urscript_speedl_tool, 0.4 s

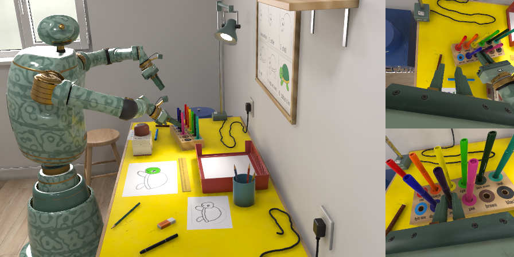R -100 688 1940, 79 57 22, 27 0 -96, 11. L -185 535 2094, 52 85 -7, -15 1 -99, 23. Base. Camera 769, -2 35 94, 100 4 0

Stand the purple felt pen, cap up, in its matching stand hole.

speedl(in_tool([-0.002, 0.002, 0.000, 0.00, 0.00, 0.00]), a=5) # right
rq_move(194) # right
speedl(in_tool([0.000, 0.000, -0.001, 0.00, 0.00, 0.00]), a=5) # left
rq_move(190) # left
set_base([0.000, 0.000, 0.000])
